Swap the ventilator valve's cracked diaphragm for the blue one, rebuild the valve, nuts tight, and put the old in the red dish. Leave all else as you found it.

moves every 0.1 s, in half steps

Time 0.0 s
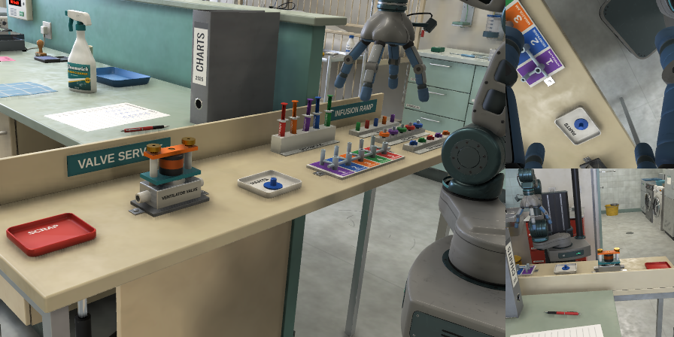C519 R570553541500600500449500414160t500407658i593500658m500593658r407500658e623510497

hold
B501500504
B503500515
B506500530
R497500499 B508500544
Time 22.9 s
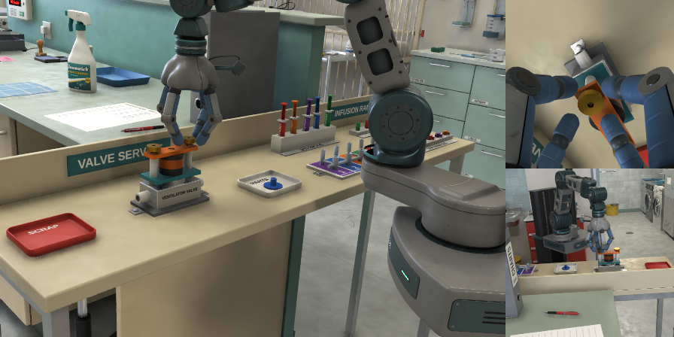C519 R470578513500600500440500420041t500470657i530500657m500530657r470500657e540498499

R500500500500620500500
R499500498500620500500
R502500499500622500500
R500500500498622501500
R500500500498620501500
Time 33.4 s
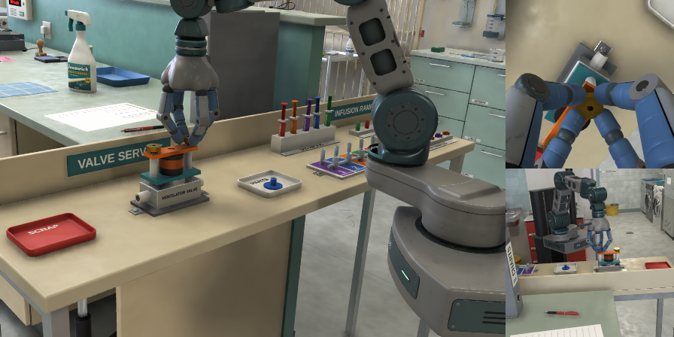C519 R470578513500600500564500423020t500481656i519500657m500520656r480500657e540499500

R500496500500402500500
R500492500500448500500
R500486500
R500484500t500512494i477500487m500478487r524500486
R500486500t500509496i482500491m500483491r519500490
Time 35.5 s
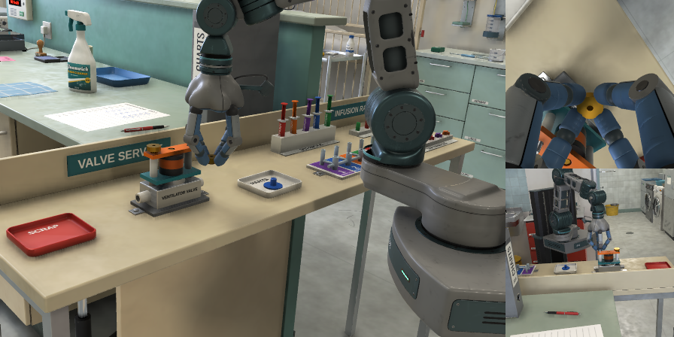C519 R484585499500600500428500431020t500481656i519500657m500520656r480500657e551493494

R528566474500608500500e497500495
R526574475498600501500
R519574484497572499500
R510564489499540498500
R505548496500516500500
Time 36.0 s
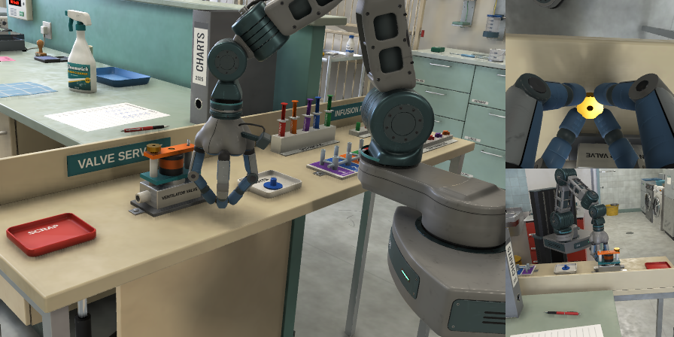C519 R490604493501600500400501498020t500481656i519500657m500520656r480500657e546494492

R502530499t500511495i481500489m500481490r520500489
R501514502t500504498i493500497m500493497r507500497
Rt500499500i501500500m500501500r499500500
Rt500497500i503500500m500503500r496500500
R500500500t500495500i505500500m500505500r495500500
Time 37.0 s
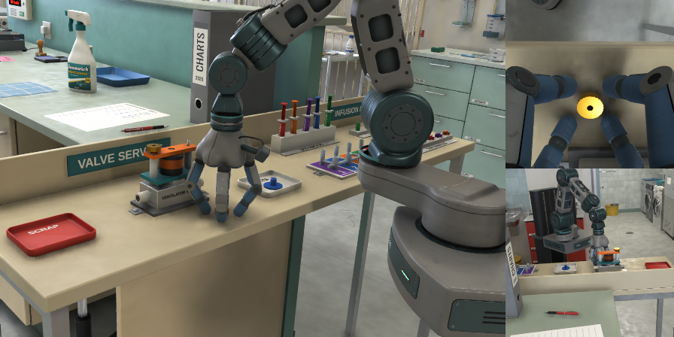C519 R490608493500600500400500500043t500469657i531500657m500531657r466500657e544495492

Rt500501500i499500500m500499500r501500500
Rt500505498i492500497m500492497r509500497
Rt500510496i484500494m500485494r515500494
R500498500t500498501i501500501m500501501r501500501
R500486500500502500500t500495502m500506503
R497468499500506500500
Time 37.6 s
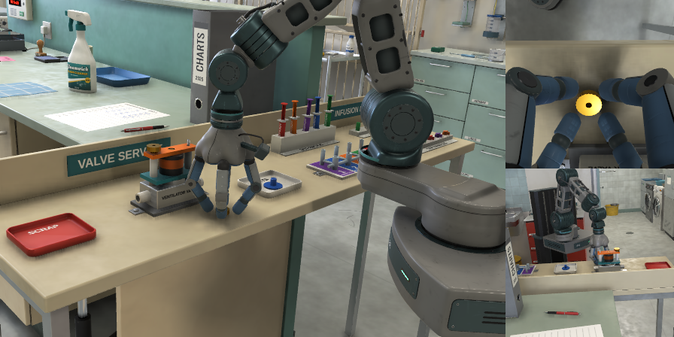C519 R490606493500600500400500501039t500470657i528500657m500528657r471500657e545495492

R487442501500522500500
R473420504500542500500
R459412506500570500500i501500500
R448412507500592500500
R442420507499602498500
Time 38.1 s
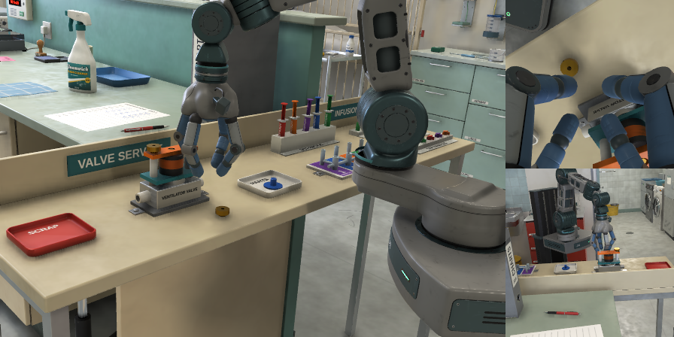C519 R480584494500600500417500556042t500469657i531500657m500530658r469500658e548493490

R440430508499604498500
R440440508500606500500
R440448508502606499500e453510489
R439460506502604499500e447514491
R440472508500602500500
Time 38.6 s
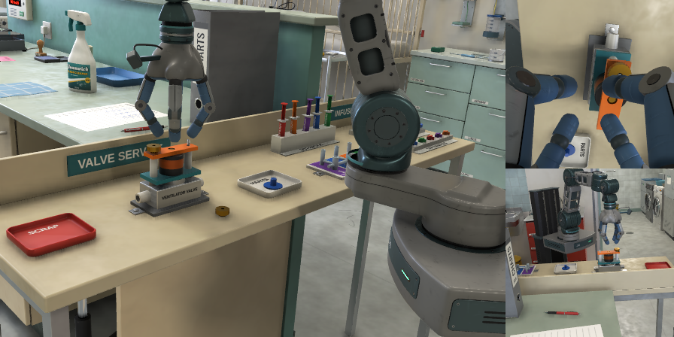C519 R464570497500600500499500600042t500469657i531500657m500530658r469500658e536495487

R443490507501596502500
R452510505501584502500
R470536503500554500500
R486552502500526500500
R496544502
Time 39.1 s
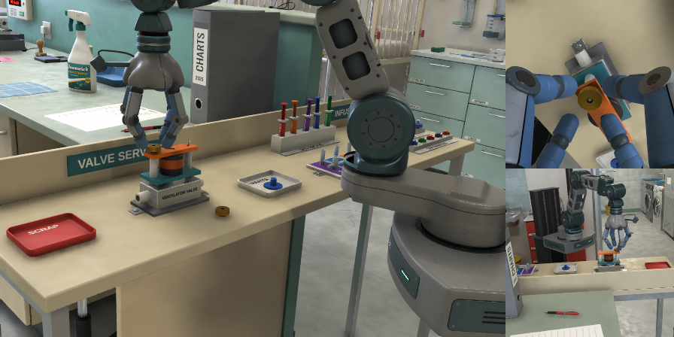C519 R456576498501600500550500587042t500469657i531500657m500530658r469500658e525499485

R500530500501502502500
R500514500
hold
hold
R500498500
R500496500t500506500i494500500m500495501r506500500
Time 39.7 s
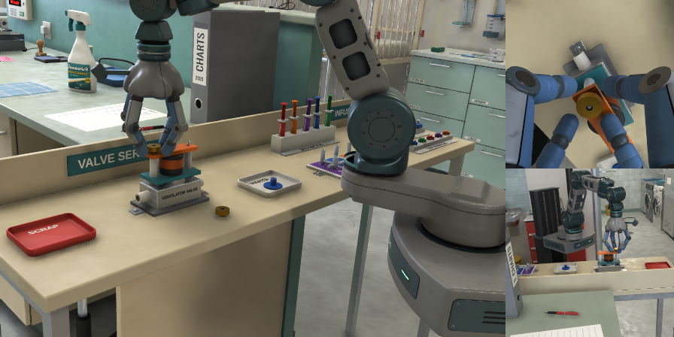C519 R456579498500600500551500586042t500469657i531500657m500530657r469500658e525499485

R500496500t500512500i488500500m500489500r512500500
Rt500512500i488500500m500488500r512500500
Rt500510496i484500493m500483493r517500493
Rt500522487i466500478m500465478r535500478
Rt500530479i457500465m500455464r545500464
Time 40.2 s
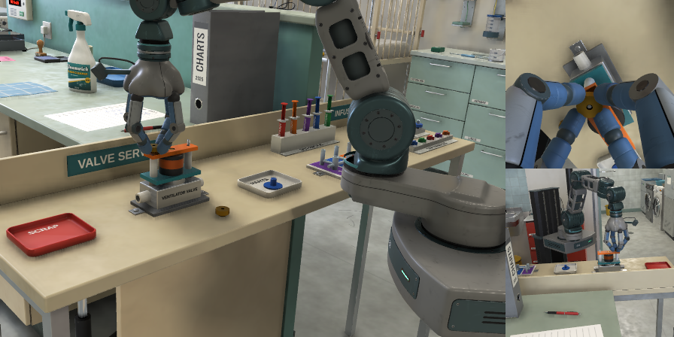C519 R456579498500600500550500586019t500481656i519500656m500519657r481500657e525499485

Rt500528482i459500469m500458468r542500467
Rt500523486i465500476m500464475r536500474
Rt500521488i467500478m500466477r535500476
Rt500522487i467500477m500465475
R500498500500492500500r535500475
R500498500500450500500
R500498500500406500500
R500500500500384500500t500524485i464500474m500462472r538500472
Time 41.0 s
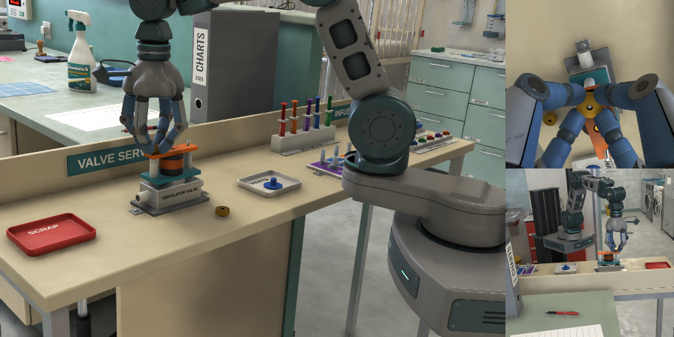C519 R456579498500600500517500599019t500481656i519500656m500519657r481500657e525500486

R500500500498378501500t500527483i460500469m500458467r542500467
R500500500498378501500t500530480i456500464m500455462r545500462
R500500500500380500500t500531478i455500461m500454459r547500459e503508516
R498500501500380500500
R498500501500378500500i455500462m500454460
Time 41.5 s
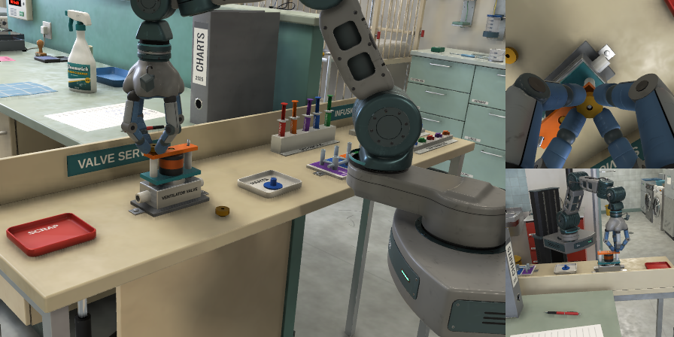C519 R456579498500600500419500558018t500481656i519500656m500519656r481500657e526501489

R498500501500378500500i454500460m500453459r547500458
R498500501500380500500
R498500501500380500500
R498500501500380500500
R498500501500378500500t500532478i454500459m500453458r548500457
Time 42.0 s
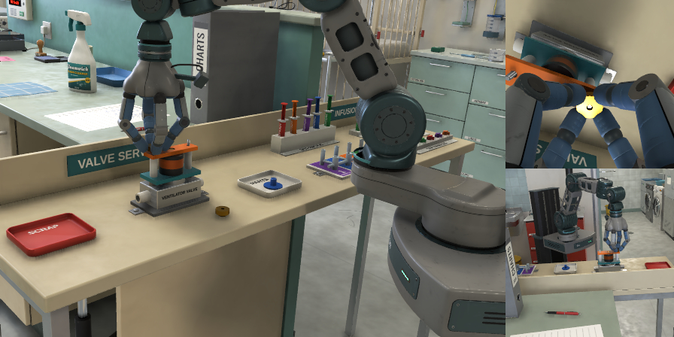C519 R456579498500600500412500452018t500481656i519500656m500519656r481500657e527502491

R498500501500378500500
R498500501500380500500
R498498501502380499500
R498498501502378499500e500510509
R498498501500380500500
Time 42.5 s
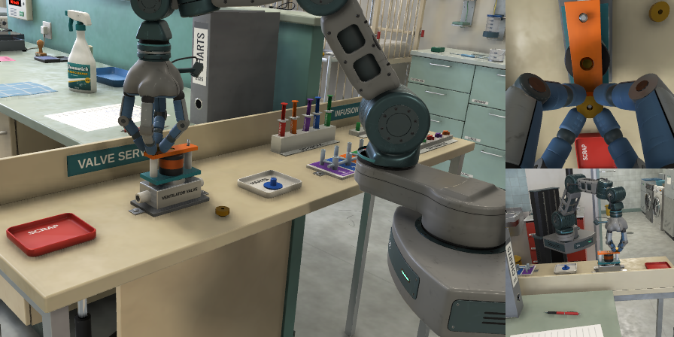C519 R456579498500600500505500400018t500481656i519500656m500519656r481500657e527504493

R498498501498380501500
R498496501500380500500t500524485i463500472m500461471r539500471
R500496500501378502500t500509496i486500493m500485493r515500493
R500494500501394502500t500499500i501500500m500501500r499500500
R500494500500478500500t500497500i503500500m500503500r497500500
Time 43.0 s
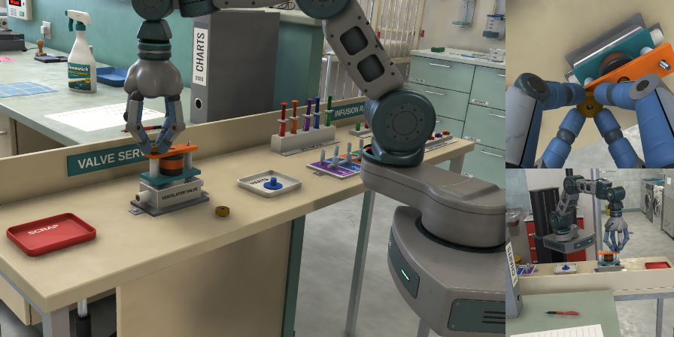C519 R456579498500600500590500457021t500480656i520500657m500520657r480500657e527505495

R500494500500568500500t500495499i505500499m500505499r495500499
R500496500500612500500t500488500i511500500m500511499r489500499
R500500500500622500500t500490501i511500501m500512500r489500500e498498496
R499502498500622500500i508500501m500508501r492500501
R500500500500620500500t500498501m500503501r497500501
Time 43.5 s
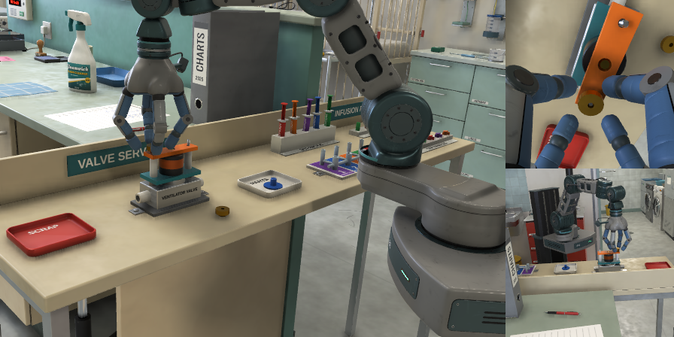C519 R455578498500600500523500403045t500468657i531500657m500533657r468500657e527504494

R500500500500620500500
R500500500499622498500m500499500
R500500500499622498500
R500500500500620500500e498498496
R500500500500620500500
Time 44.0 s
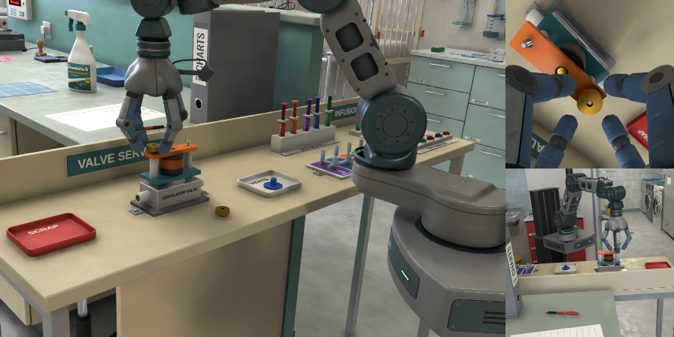C519 R455578498500600500430500429046t500468657i533500657m500533658r467500658e527502492

R501500502500620500500
R500500500500620500500
R499500498500620500500
R502498499500622500500
R500500500500622500500e500496496
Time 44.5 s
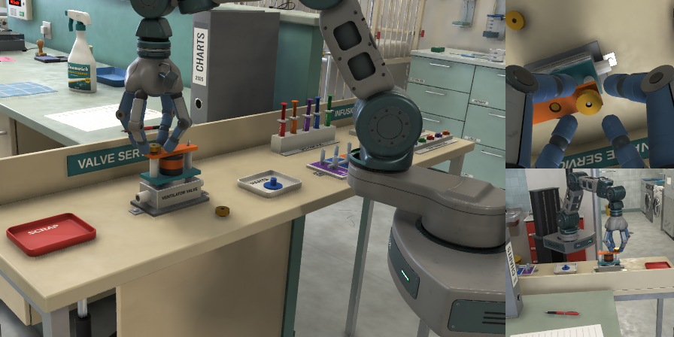C519 R456578498500600500409500542046t500468657i533500657m500533657r467500658e526501489

R500500500500620500500
R501500502500620500500
R500500500500620500500
R499500498500620500500
R500500500500620500500
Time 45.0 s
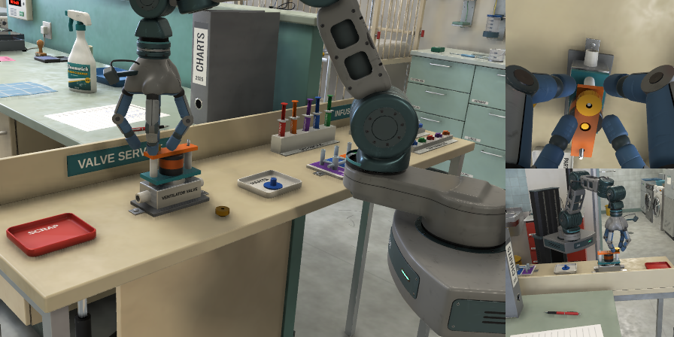C519 R456578498500600500487500599046t500468657i533500657m500533657r467500658e525500487

R500498500500620500500
R500498500500620500500
R500500500500622500500t500505500i495500500m500494500r506500500e500498491
R500502500500622500500t500504499i495500498m500494498r506500498
R500502500500612500500t500516493i475500489m500474488r526500488
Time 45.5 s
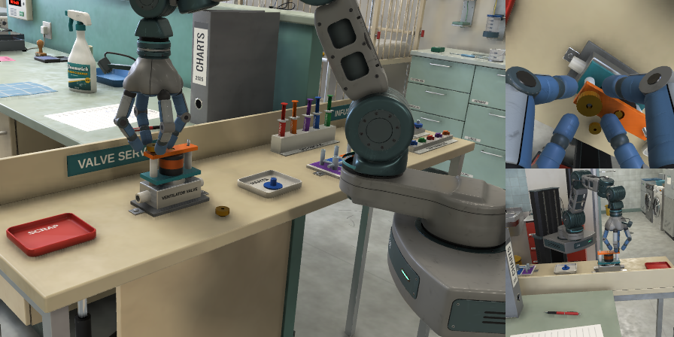C519 R456578498500600499590500544039t500471657i530500657m500529657r471500657e525499483

R501502497502570499500t500504500i496500500m500496500r505500500
R501500497502526499500t500500502
Rt500496504i510500505m500510504r490500504
Rt500501502m500507502r493500502
Rt500513493i480500490m500479490r521500489
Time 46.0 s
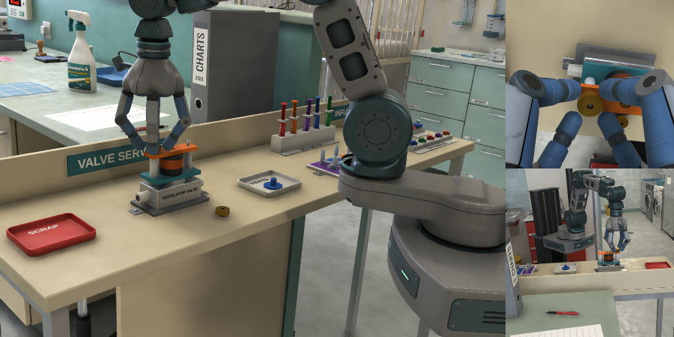C519 R456578498500600500599500514032t500475657i527500657m500527657r473500657e524499482

Rt500501500i500500501m500500501r501500500
Rt500498501i498500501m500498501r502500501
R500500500500480500500t500501500i499500500m500499499r500500501
R500502500500434500500t500504499i495500498m500495498r505500498
R501500502500396500500t500506498i493500497m500493497r507500497
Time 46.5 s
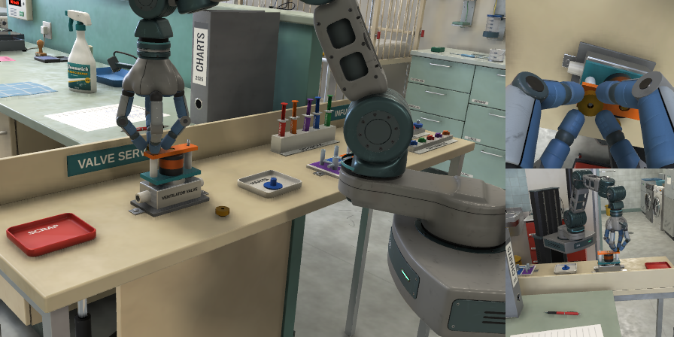C519 R456578498500600500594500535023t500479656i522500656m500522656r479500656e525499482

R501500502498382501500t500505498i492500497m500492497r507500497
R498500501498380501500t500506497i492500496r508500496
R498500501500380500500t500506497i491500496m500491496r509500496e505506520
R498500501500380500500t500507497i490500495m500490495r511500495
R499500503500378500500t500507497i489500495m500488495r512500495
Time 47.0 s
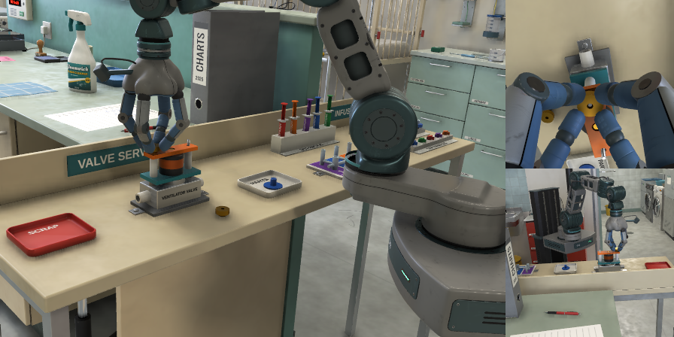C519 R456578498500600500511500599021t500480656i520500655m500521656r480500656e526500487

R498500501500378500500t500508496i488500494m500487494r513500494
R498500501500380500500
R498500501498380501500t500510495i486500493m500486493r515500492
R498500501498380501500i485500493m500485493r516500492
R498500501500378500500t500511495i485500492m500484492
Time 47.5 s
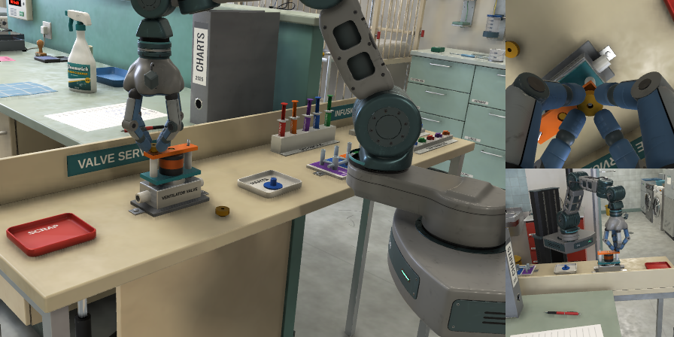C519 R456578498500600500421500562020t500481656i520500655m500520655r480500656e526501489

R498500501500378500500
R498502501500380500500t500510496i487500493m500487493r514500493
R498508501500380500500t500503499i493500497m500493497r507500497
R498508501500380500500t500504498i492500496m500492496r508500496
R498508501500378500500t500505498i491500495m500491495r509500495e501510513
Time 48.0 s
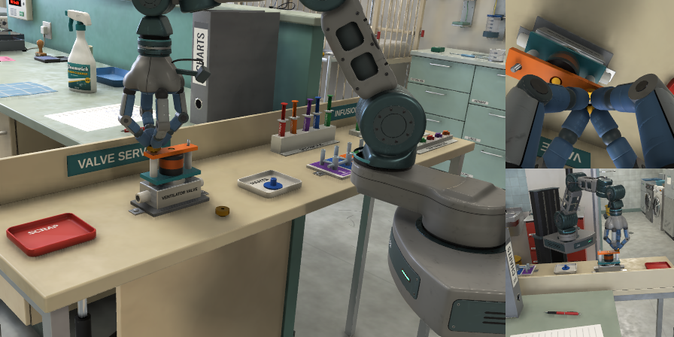C519 R456577498500600500410500456009t500486653i514500653m500514653r486500653e527502491

R498508501500378500500t500506498i490500495m500490495r510500495e501510513
R500508500500380500500e500508509
R500508500500380500500e499506507
R500508500500378500500e501506506
R500508500500378500500e501508506
